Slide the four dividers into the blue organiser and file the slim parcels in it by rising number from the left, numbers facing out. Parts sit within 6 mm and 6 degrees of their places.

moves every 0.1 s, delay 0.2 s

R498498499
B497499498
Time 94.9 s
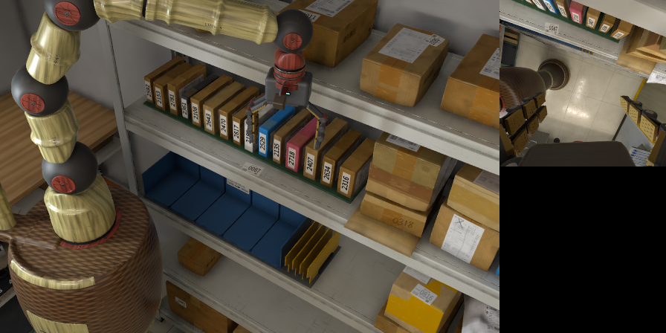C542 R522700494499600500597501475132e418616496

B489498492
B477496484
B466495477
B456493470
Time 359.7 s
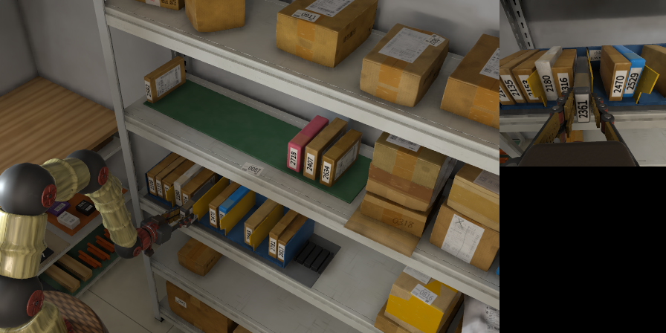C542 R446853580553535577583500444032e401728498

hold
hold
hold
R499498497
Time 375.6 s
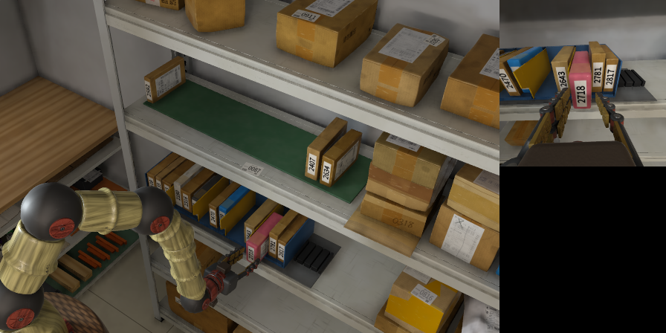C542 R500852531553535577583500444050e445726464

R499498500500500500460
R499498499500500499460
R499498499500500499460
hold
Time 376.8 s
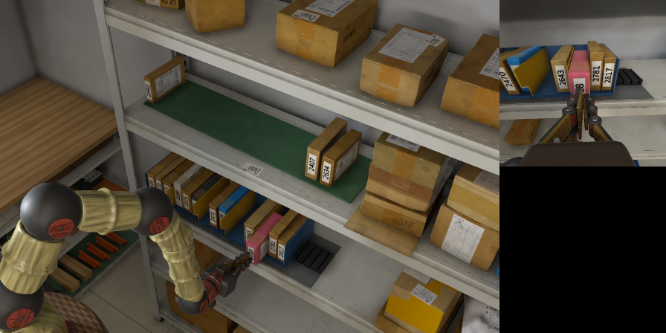C542 R500853531553535577582500443000e444726464

hold
R499498499
hold
R499498498
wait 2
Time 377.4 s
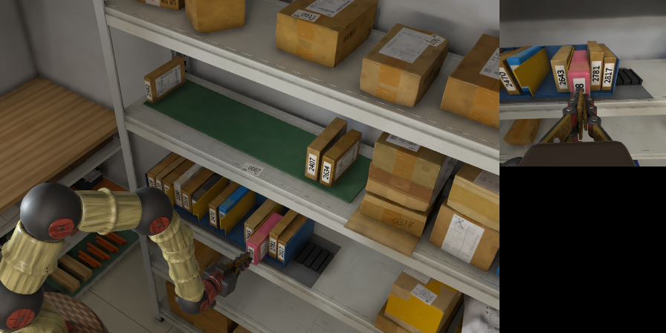C542 R500853530553535577582500443000e444726464

R499498500
R500498501
R503498506
R506498511
R510498517
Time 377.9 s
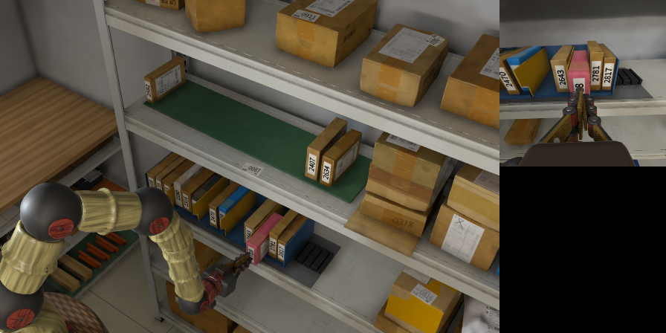C542 R500853531553535577582500443000e444726465

R513499520
R515498523
R513498521
R511497517
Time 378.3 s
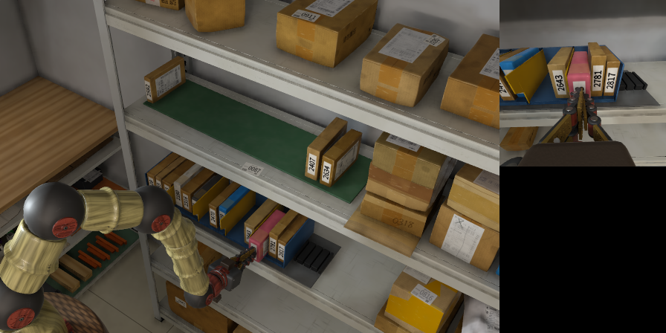C542 R505853538553535577582500443000e445728468

R507498511
R503497505
R499498499
R492496489
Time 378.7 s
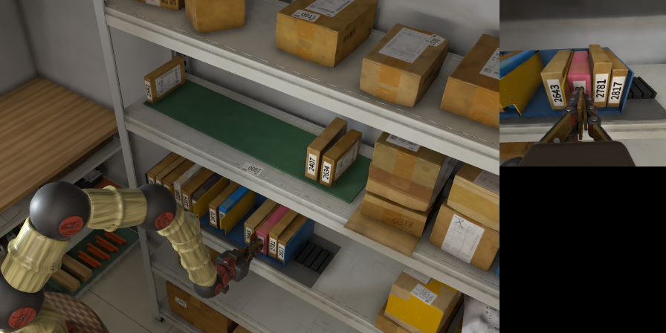C542 R510853545553535577582500443000e445729471

R486492480500500500540
R485481471500500500540
R490469468501500500540
R502458473501500500540
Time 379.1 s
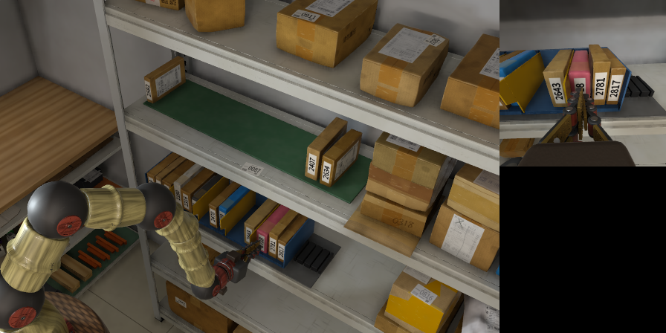C542 R506851540553535577582500443000e444724467

R513451482500500500540
R520447488500500500540
R520446488500500500536
R520446487
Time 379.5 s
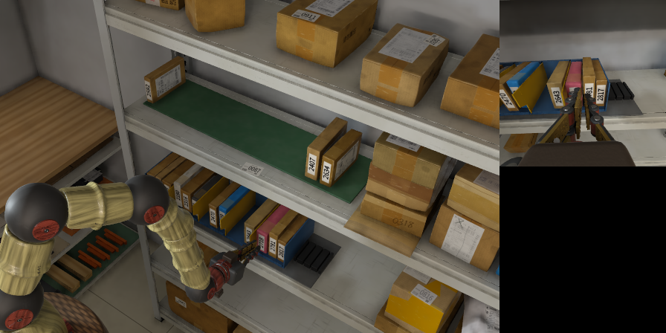C542 R509831529553535577582500443017e443707458

R520445487501501499500
R520446487
R520445487
R520445487
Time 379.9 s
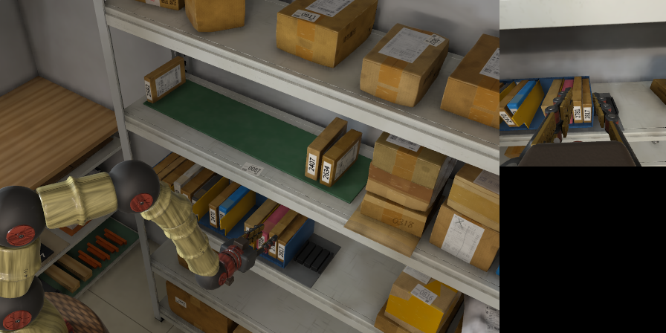C542 R516812524554534576581500442044e439690450

R519446487
R519446488
R519446487
R519445487500501500500
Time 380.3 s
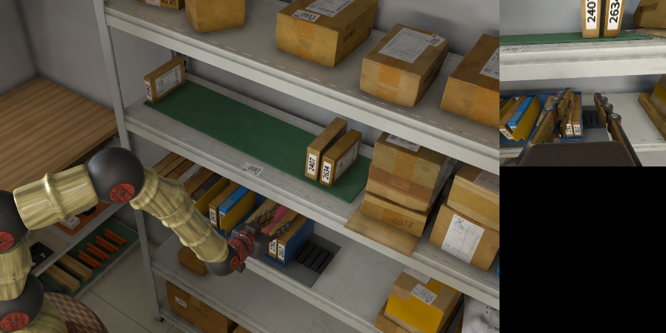C542 R524790518555534576581500442044e434676442

R518446488
R520447491
R523451496
R528464512
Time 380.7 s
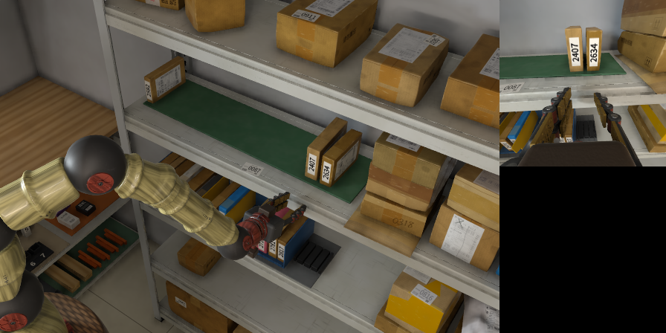C542 R534765513555535576581500441044e429664436

R530479527
R525493531
R517497525501501499500
R506499512
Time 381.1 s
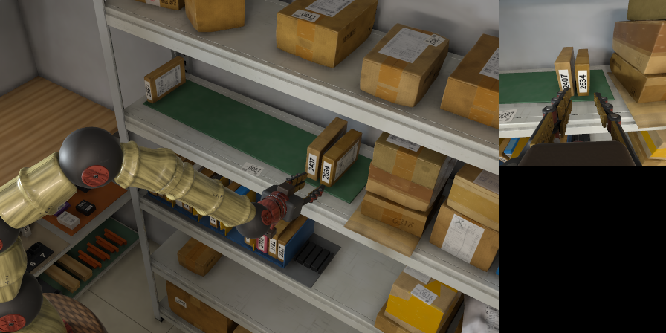C542 R547756521555535576581500441044e433664440

R499497503
hold
hold
hold
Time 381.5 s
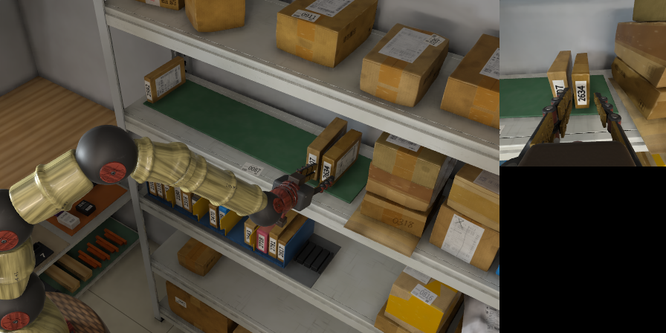C542 R549756524556534576580500441044e434665441

hold
R499499501
R498499501
hold
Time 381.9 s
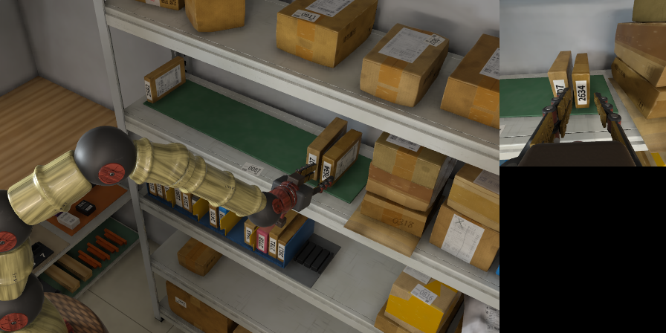C542 R549756524556534576580500441044e435665441

hold
hold
R502500506
R507502513
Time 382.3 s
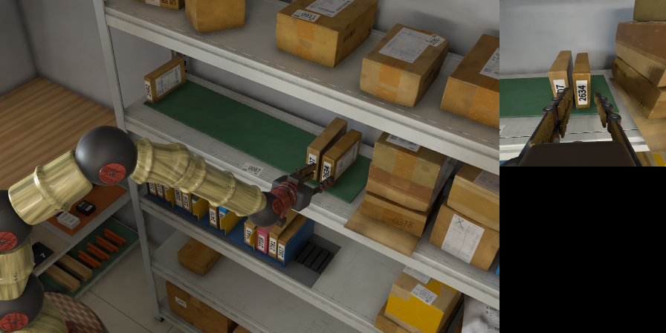C542 R549756525556534576580500441044e435666442

R509504516
R509504514
R507503513
R506502512500500500500
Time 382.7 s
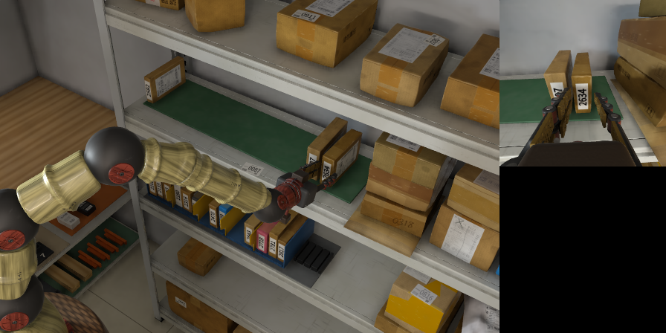C542 R553758530556534576580500441044e439669445

R503500508
hold
hold
R498498499500500500460
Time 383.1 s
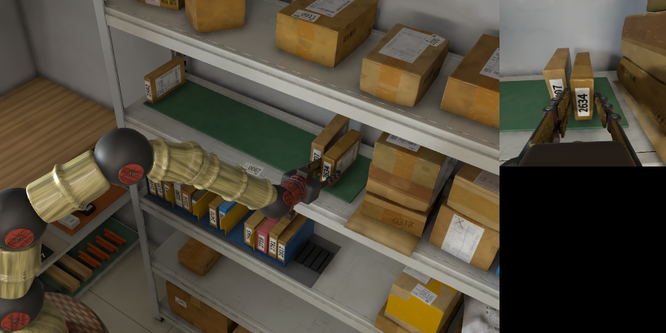C542 R555760534556534576581500441044e441671447

R499498499500500500460
R499498499500500500460
hold
R498498499500500500460
hold
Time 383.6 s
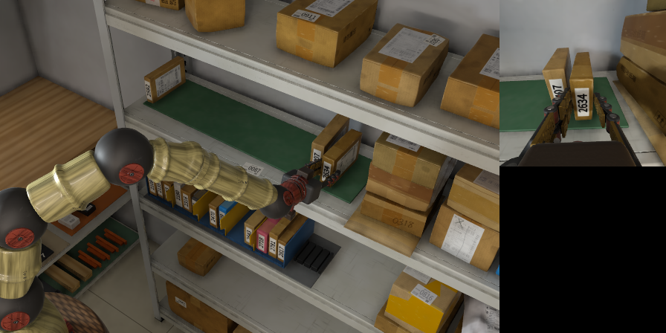C542 R556760534555534576581500441038e441671447

hold
hold
R497497498
R491495491
